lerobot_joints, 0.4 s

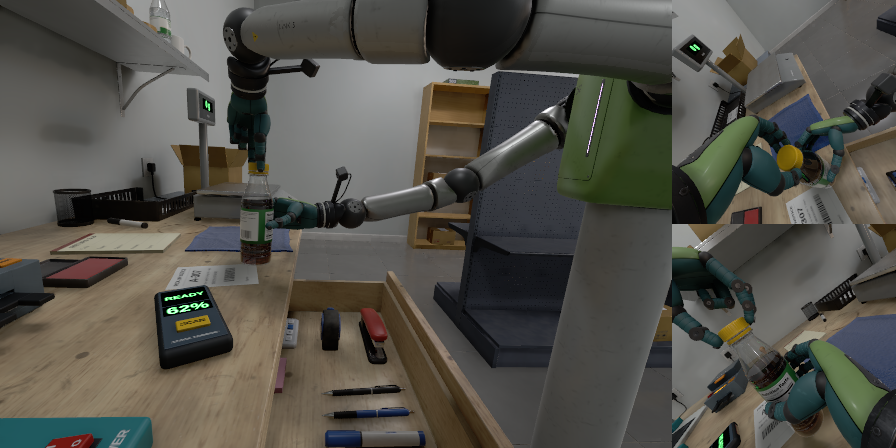R joints 50 -11 -59 38 75 9 38, 713 232 243, 27 94 -20, 96 -24 17, 57, tips 17 9 125, 21 82 125, 5 79 125, -12 75 122, -28 76 110. L joints 86 35 -77 53 104 -68 -40, 714 236 357, 0 0 -100, -58 82 1, 35, tips 21 -21 124, 23 -72 125, 4 -69 125, -10 -43 56, -22 -42 51. Camera 352 763 376, 33 -92 -21, -94 -35 6
{"right_j1.pos": 50.5, "right_j2.pos": -11.1, "right_j3.pos": -58.9, "right_j4.pos": 38.3, "right_j5.pos": 75.5, "right_j6.pos": 9.1, "right_j7.pos": 37.6, "right_grip.pos": 59, "right_thumb_x.pos": 16.7, "right_thumb_y.pos": 8.7, "right_thumb_z.pos": 124.8, "right_index_x.pos": 21.2, "right_index_y.pos": 82.2, "right_index_z.pos": 125.2, "right_middle_x.pos": 4.5, "right_middle_y.pos": 79.0, "right_middle_z.pos": 125.1, "right_ring_x.pos": -12.5, "right_ring_y.pos": 75.3, "right_ring_z.pos": 121.8, "right_little_x.pos": -27.8, "right_little_y.pos": 76.4, "right_little_z.pos": 109.7, "left_j1.pos": 86.2, "left_j2.pos": 34.9, "left_j3.pos": -77.2, "left_j4.pos": 53.3, "left_j5.pos": 104.1, "left_j6.pos": -67.7, "left_j7.pos": -40.3, "left_grip.pos": 36, "left_thumb_x.pos": 21.0, "left_thumb_y.pos": -20.7, "left_thumb_z.pos": 124.3, "left_index_x.pos": 23.0, "left_index_y.pos": -72.4, "left_index_z.pos": 125.3, "left_middle_x.pos": 4.3, "left_middle_y.pos": -69.1, "left_middle_z.pos": 124.5, "left_ring_x.pos": -9.8, "left_ring_y.pos": -43.3, "left_ring_z.pos": 55.6, "left_little_x.pos": -22.1, "left_little_y.pos": -42.0, "left_little_z.pos": 50.7}

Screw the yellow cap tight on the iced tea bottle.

{"right_j1.pos": 50.7, "right_j2.pos": -10.6, "right_j3.pos": -59.6, "right_j4.pos": 38.9, "right_j5.pos": 75.4, "right_j6.pos": 8.7, "right_j7.pos": 38.4, "right_grip.pos": 79, "right_thumb_x.pos": 14.7, "right_thumb_y.pos": -1.3, "right_thumb_z.pos": 124.4, "right_index_x.pos": 21.3, "right_index_y.pos": 96.8, "right_index_z.pos": 125.2, "right_middle_x.pos": 4.5, "right_middle_y.pos": 93.5, "right_middle_z.pos": 125.2, "right_ring_x.pos": -12.5, "right_ring_y.pos": 90.8, "right_ring_z.pos": 121.9, "right_little_x.pos": -26.9, "right_little_y.pos": 89.3, "right_little_z.pos": 108.7, "left_j1.pos": 86.6, "left_j2.pos": 35.4, "left_j3.pos": -77.4, "left_j4.pos": 54.7, "left_j5.pos": 103.0, "left_j6.pos": -67.0, "left_j7.pos": -37.4, "left_grip.pos": 58, "left_thumb_x.pos": 16.1, "left_thumb_y.pos": -7.1, "left_thumb_z.pos": 124.3, "left_index_x.pos": 23.1, "left_index_y.pos": -84.5, "left_index_z.pos": 125.3, "left_middle_x.pos": 5.3, "left_middle_y.pos": -83.6, "left_middle_z.pos": 125.5, "left_ring_x.pos": -9.8, "left_ring_y.pos": -39.3, "left_ring_z.pos": 59.6, "left_little_x.pos": -21.1, "left_little_y.pos": -39.0, "left_little_z.pos": 53.7}
